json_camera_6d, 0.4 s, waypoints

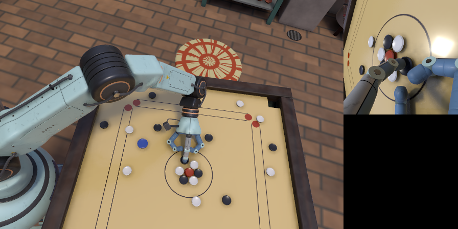R 47 155 820, -11 99 9, -2 -9 100, 10, tips 0 0 147, 17 9 109, -16 10 108. Base. Camera 800, 8 -49 -87
{"arm": {"position": [0.047, 0.155, 0.820], "rotation": [-0.994, -0.105, -0.034, -0.025, -0.090, 0.996], "gripper": 0.010, "thumb": [0.000, 0.000, 0.147], "index": [0.017, 0.009, 0.109], "middle": [-0.016, 0.010, 0.108]}, "base": [0.000, 0.000, 0.000]}

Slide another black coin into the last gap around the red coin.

{"arm": {"position": [0.048, 0.166, 0.815], "rotation": [-0.992, -0.128, -0.021, -0.010, -0.088, 0.996], "gripper": 0.011, "thumb": [0.000, 0.002, 0.146], "index": [0.017, 0.010, 0.109], "middle": [-0.017, 0.009, 0.109]}, "base": [0.000, 0.000, 0.000]}
